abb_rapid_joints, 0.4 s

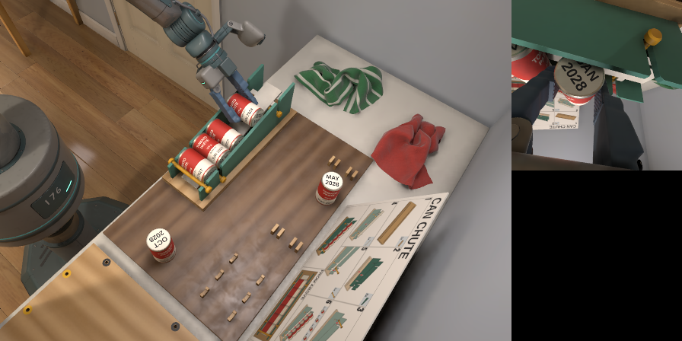R joints -43 35 107 -83 35 139, 594 342 134, 72 -9 -69, 32 93 21, 53. Torso joints 199. Base. Camera 786 -282 885, -13 50 -86, 94 33 5
MoveAbsJ [-43.5,34.8,106.8,-83.2,34.5,138.6], vmax, fine, tool0;
g_MoveTo 53.2;
Set_torso [199.3];
Set_base [0.0,0.0,0.0];

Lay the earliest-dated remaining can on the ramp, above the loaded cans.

MoveAbsJ [-43.6,36.7,106.6,-85.6,34.4,141.6], vmax, fine, tool0;
g_MoveTo 43.4;
Set_base [0.0,-0.1,0.0];
